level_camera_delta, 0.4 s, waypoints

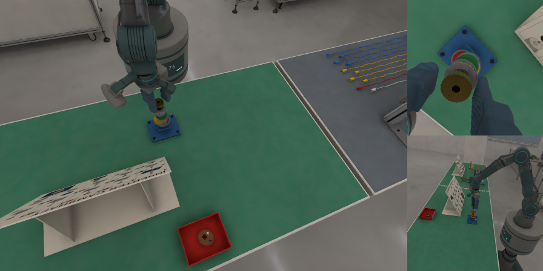R -124 572 407, 0 100 1, -64 1 -77, 45. Base. Camera 746, 6 88 47, 100 -7 0

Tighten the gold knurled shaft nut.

R519501497500384498500 B500500500
